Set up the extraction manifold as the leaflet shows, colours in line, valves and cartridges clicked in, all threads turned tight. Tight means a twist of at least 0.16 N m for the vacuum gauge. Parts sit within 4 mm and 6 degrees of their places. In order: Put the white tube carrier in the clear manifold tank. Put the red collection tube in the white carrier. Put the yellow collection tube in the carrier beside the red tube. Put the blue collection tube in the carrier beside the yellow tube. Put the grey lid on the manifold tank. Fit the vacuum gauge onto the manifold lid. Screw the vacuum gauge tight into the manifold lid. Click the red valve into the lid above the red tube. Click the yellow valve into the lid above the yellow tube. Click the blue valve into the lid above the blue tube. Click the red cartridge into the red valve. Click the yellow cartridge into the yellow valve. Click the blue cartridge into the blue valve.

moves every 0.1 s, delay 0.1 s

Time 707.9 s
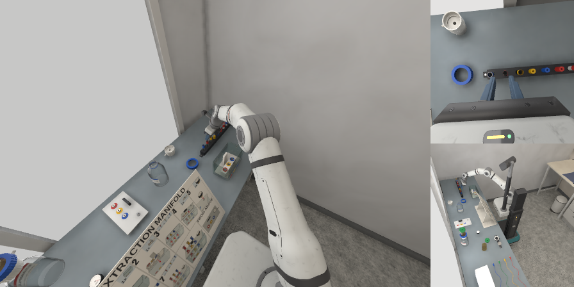C545 R487659420469593519553500585029e527566326 E533546

R497511504
R500507500
R500503500
hold
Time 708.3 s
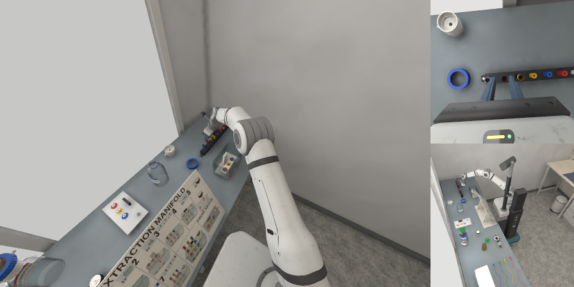C545 R486663421468593519553500585029e526568327 E533546

hold
hold
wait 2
R500505502
R499512504501500500500
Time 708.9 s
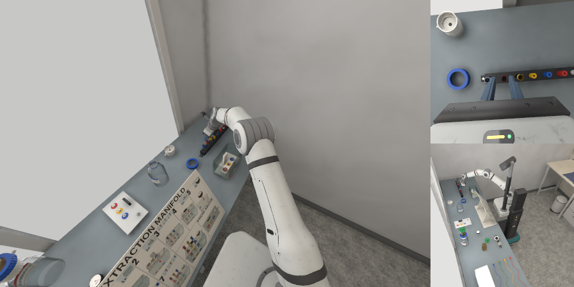C545 R486663421468593520553500585029e526569328 E533546

R499521504
R500524501
R500520500
R500514499
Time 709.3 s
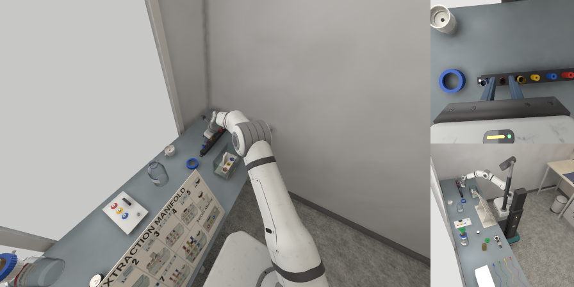C545 R486671422468593520553499585029e526574330 E533546

R500507500
hold
hold
R500500500500500500485
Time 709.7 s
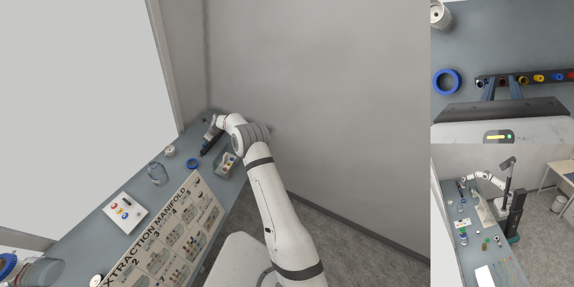C545 R486674422468593520553499585029e525575330 E533546

hold
hold
hold
hold
hold
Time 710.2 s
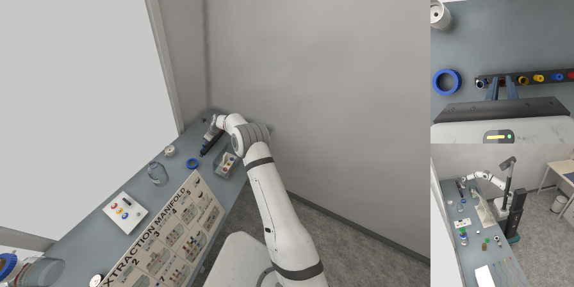C545 R486674422468593520553499585016e525575330 E533546

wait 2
R500491499
R500482499
R500471499
R502466497
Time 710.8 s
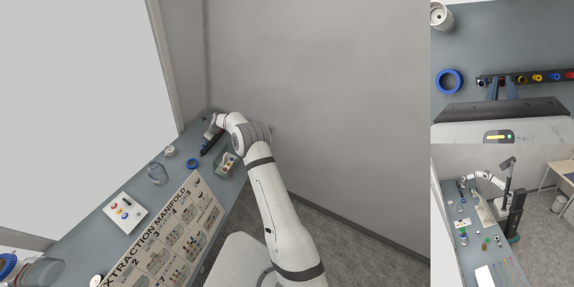C545 R486669422468593520553499585016e526571329 E533546

R507464488
R512466477
R516471470
R518476466
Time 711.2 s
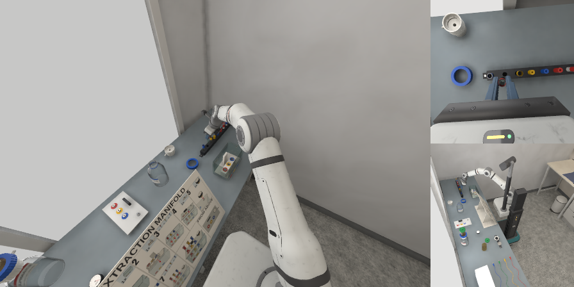C545 R489655415468593521553499585016e529556321 E533546

R520478461
R522479457
R524482454
R525486454
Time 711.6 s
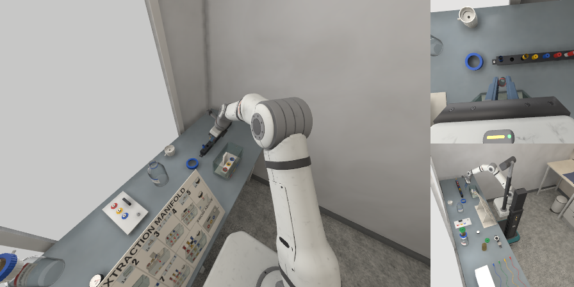C545 R498646399468592521553499585016e535540307 E533546

R524492455
R523497456499499500500
R522502459
R520505464
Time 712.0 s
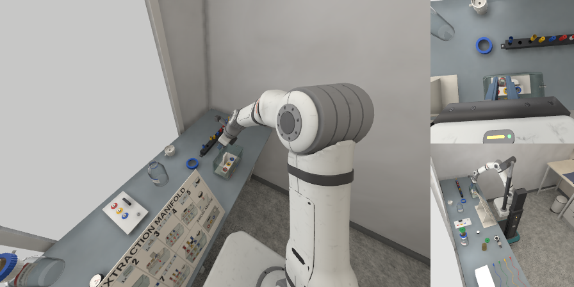C545 R508642380468592520553499585016e541529294 E533546

R514511475
R508518486
R502528495
R500533498
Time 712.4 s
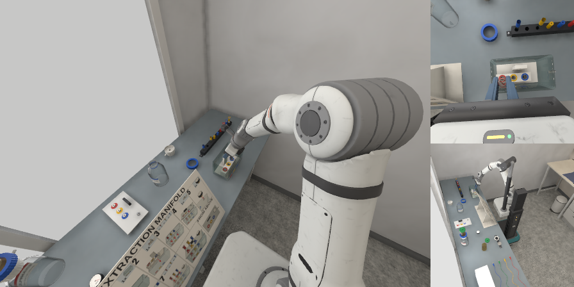C545 R514648370468593520552500585016e542529293 E533546

R500528500
R500518500
R500509500
hold
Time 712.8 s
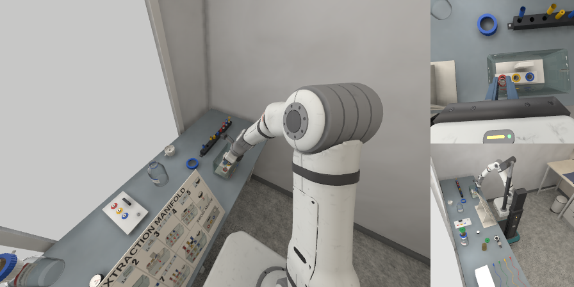C545 R514659370468593520552500585016e541532299 E533546

hold
hold
hold
R499504500
R499508499
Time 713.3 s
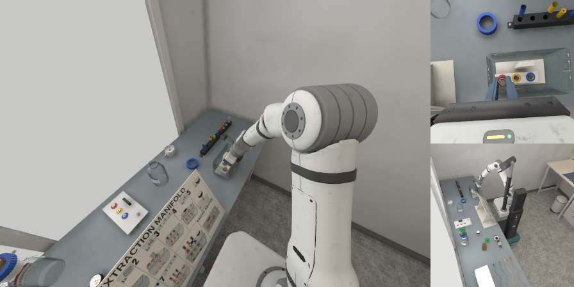C545 R514659370468593520552500585016e541533299 E533546

R499511499
R500512500
R500517500
R500521500
